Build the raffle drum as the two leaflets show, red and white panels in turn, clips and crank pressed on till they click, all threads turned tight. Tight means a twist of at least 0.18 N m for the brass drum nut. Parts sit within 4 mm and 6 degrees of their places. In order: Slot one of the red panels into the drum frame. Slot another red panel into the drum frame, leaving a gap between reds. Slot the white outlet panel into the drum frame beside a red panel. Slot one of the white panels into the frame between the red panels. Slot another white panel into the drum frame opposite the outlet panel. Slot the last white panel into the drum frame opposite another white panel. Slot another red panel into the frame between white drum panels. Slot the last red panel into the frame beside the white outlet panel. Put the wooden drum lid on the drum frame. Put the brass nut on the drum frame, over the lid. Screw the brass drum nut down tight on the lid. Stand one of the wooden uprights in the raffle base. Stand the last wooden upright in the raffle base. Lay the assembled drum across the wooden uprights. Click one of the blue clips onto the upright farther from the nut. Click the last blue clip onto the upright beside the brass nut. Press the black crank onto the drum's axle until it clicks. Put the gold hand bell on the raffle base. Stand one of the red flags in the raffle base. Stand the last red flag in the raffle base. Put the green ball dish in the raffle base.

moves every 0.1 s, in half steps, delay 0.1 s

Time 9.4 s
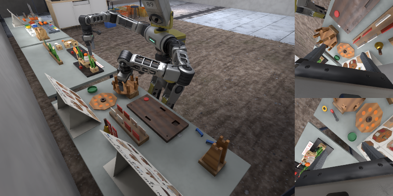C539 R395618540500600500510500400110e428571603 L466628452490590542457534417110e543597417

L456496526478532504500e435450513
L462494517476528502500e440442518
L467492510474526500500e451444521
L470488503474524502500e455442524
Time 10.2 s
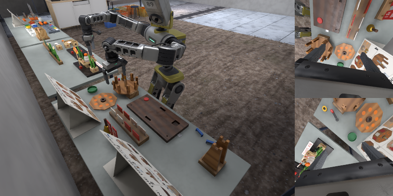C539 R395618540500600500510500400110e428571603 L452625456500599510427507432110e520575425

L490490490486508500500e488474514
L494492491490504500500e492480512
L497494496494502499500
L498498500
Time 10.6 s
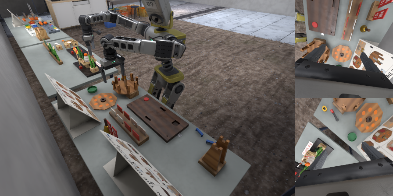C539 R395618540500600500510500400110e428571603 L450623454500600500424500435110e517569428

hold
hold
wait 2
L500530500500500500474
L500562500500500500460
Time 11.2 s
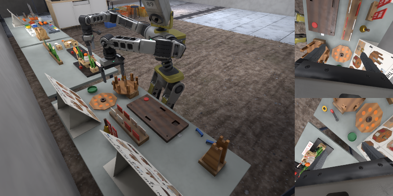C539 R395618540500600500510500400110e428571603 L449623454500600500424500435110e517568429

L500586498500500500461e496530490
L500596498500500502466e494534491
L500604500e487538494
L500606502500500500494
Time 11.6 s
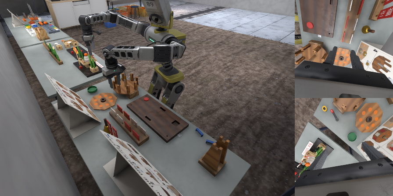C539 R395618540500600500510500400110e428571603 L449640453500600500424500435036e516575427

L500604502
L500600500
L500588498
L500572500e485526505
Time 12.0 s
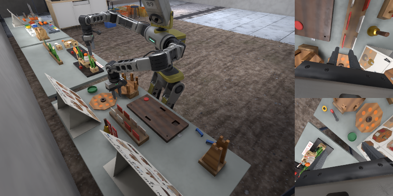C539 R395618540500600500510500400110e428571603 L450662454500600500424500435030e512585426

L500548500
L500526500
hold
L500502500
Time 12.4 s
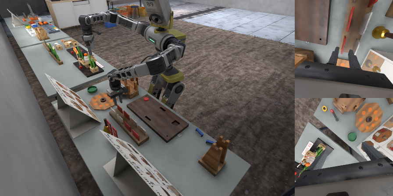C539 R395618540500600500510500400110e428571603 L450674454500600500424500435030e510589427

hold
hold
hold
L500518500
L502536500
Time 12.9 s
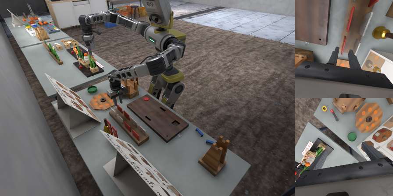C539 R395618540500600500510500400110e428571603 L449674454500600500424500435030e510589427

L502544500
L502538500
L502526502
L500512502
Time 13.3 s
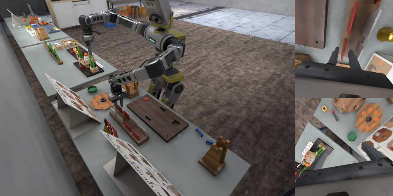C539 R395618540500600500510500400110e428571603 L450683454500600500424500435030e508594427

L500506500
hold
hold
L500498500500502500470
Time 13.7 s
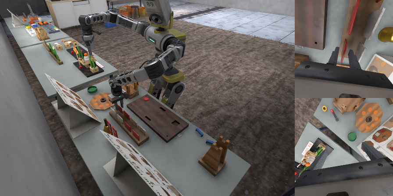C539 R395618540500600500510500400110e428571603 L450684454500600500424500435030e508595428

hold
hold
hold
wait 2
R500468500 L500478500
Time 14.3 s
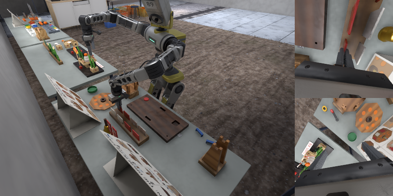C539 R395618540500600500510500400110e428571603 L450684454500600500423500436004e508595427

R500432500 L500452502
R502406500 L499426506e511460496
R502396500 L498408511e512452498
R500396500 L497396521e509448503
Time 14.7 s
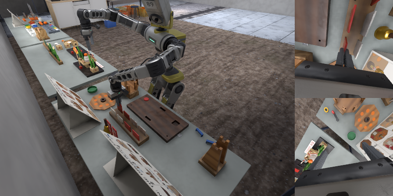C539 R395606540500600500510500400110e429566601 L450675454500600500423500436004e510590427

R500404500 L497394531e503450508
R500428500e520460472 L494398548500506500500e494452515
R500454500e519466480 L493406564502516498500e481456521
R498480502e512482490 L490420581502530498500e467462530
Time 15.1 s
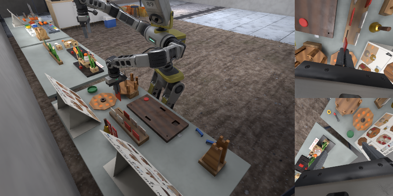C539 R395586539500600500510500400110e433557595 L449652461500600500422500437004e511579428

R498496500 L488436593502544498500e458468540
L487452604504556497500
R500500500 L486466610506562497500
L487482614506564497500
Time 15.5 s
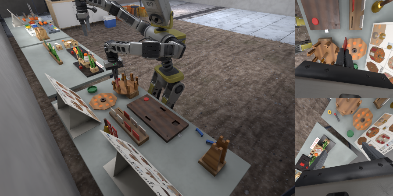C539 R395583540500600500510500400110e435555593 L446637480501600501407502464004e502572436

L486492616506564499500e438500565
L486502616506566499500e440502573
L486510616506566501500
L487520616506564501500
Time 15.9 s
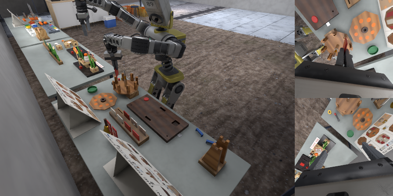C539 R395583540500600500510500400110e435555593 L443635505505600503401504512004e488572450

L487528612506564501500
L487540604506564501500e457536580
L490548593508560501500e466540573
L492554568506546501500e476536559
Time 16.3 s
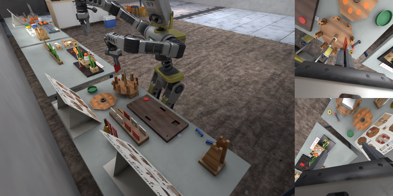C539 R395583540500600500510500400110e435555593 L440641529507600505418503557004e477579467

L493552542504532501500
L497540519502516502500
L499524504
L500510500
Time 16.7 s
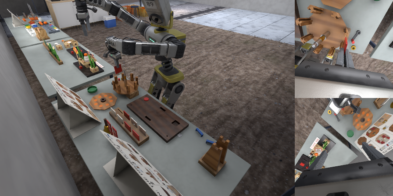C539 R395583540500600500510500400110e435555593 L438652540508599506436500576004e473586477

hold
hold
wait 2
L500502498
L500506498
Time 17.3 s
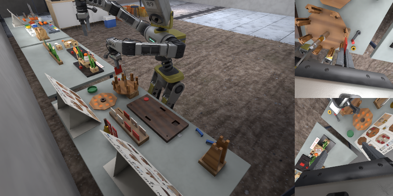C539 R395583540500600500510500400110e435555593 L438653540508600506435500576004e473587477

L500510498
L500512500
L500512500502500500500
L500508498
